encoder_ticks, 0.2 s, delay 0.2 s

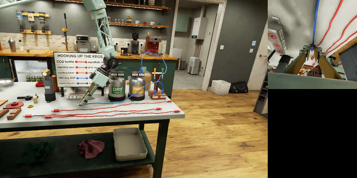R joints -38 62 100 19 51 10, 463 443 45, -56 -11 -82, 20 -98 -1, 17. Torso joints 225. Camera 613 -580 497, 18 93 -33, 98 -18 5
1620,2755,3182,2265,2632,2159,17,225

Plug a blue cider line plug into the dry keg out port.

1606,2641,3273,2260,2495,2141,0,225
